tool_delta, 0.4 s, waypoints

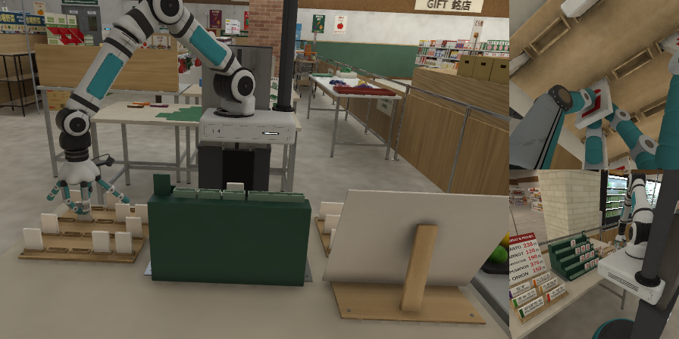R -470 486 971, 0 100 0, 0 0 -100, 6, tips 0 -11 147, 112 -36 130, 7 9 147, -7 9 147, -111 -36 131. Base. Camera 531, 1 34 94, 100 -4 0

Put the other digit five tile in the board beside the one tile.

R502500477500500500494t500511494i489503509m494492495r506493495l509503508 B500500500
